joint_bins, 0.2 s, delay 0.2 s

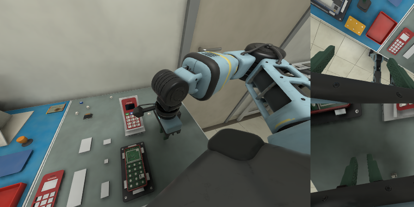R joints 135 53 -96 136 96 -87 7, 369 -196 49, 0 0 -100, 97 -25 0, 21. L joints 145 70 -80 114 -70 114 -131, 417 365 212, 0 0 -100, 0 -100 0, 110. Torso joints 299. Base. Head -35 43. Camera 215 -47 402, 60 -42 -68, -57 -82 0

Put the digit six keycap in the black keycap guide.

124 145 128 119 123 126 100 60 128 128 128 128 128 128 128 255 128 128 128 128 128 128
